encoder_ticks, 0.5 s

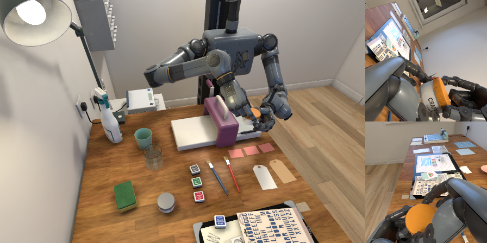R joints 52 67 -27 117 67 -73 88, 625 -156 991, 14 60 -79, 94 -32 -8, 35, tips 17 11 124, 27 79 125, 6 45 63, -14 43 56. L joints 36 13 -25 87 -122 20 -103, 629 -145 958, 12 -97 20, -98 -9 15, 33, tips 15 -11 124, 26 -75 125, 6 -45 64, -13 -42 57. Torso joints 463. Camera 1111 -514 1446, -73 16 -67, 22 98 0
2634,2811,1742,3379,2808,1214,3048,35,17,11,124,27,79,125,6,45,63,-14,43,56,2457,2192,1763,3036,659,2275,877,33,15,-11,124,26,-75,125,6,-45,64,-13,-42,57,463

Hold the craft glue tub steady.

2767,2659,1782,2982,3215,1079,2304,20,23,48,115,24,46,115,6,45,63,-14,43,56,2459,2197,1758,3035,672,2271,871,17,22,-47,116,23,-41,113,6,-45,64,-13,-43,57,463
